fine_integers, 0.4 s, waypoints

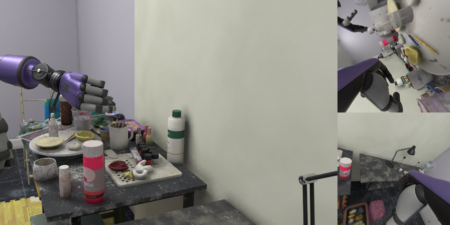R 662 25 269, 0 0 -100, 100 0 0, 168, tips 26 -18 216, 37 182 218, 7 183 219, -22 184 213, -49 181 180. L 614 776 178, 85 46 -26, -48 88 -2, 25, tips 29 -46 196, 29 -117 198, 11 -76 130, -17 -70 115, -37 -68 104. Camera 1278 -495 551, -31 91 -27, 94 33 3
66227,2467,26884,-22174,-22212,25,16800,2617,-1850,21619,3687,18234,21832,694,18310,21929,-2192,18379,21281,-4908,18073,18003,61373,77573,17788,-4728,17830,3371,2472,2905,-4585,19562,2903,-11713,19776,1124,-7640,13006,-1737,-7045,11549,-3746,-6814,10417

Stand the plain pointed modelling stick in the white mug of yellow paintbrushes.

66229,2432,26879,-22172,-22222,-24,16800,2615,-1849,21619,3689,18233,21832,693,18309,21930,-2194,18378,21282,-4908,18072,18004,59302,76186,23603,-4740,17806,3357,2473,2920,-4619,19559,2889,-11724,19769,1106,-7611,12974,-1745,-7033,11549,-3697,-6810,10396
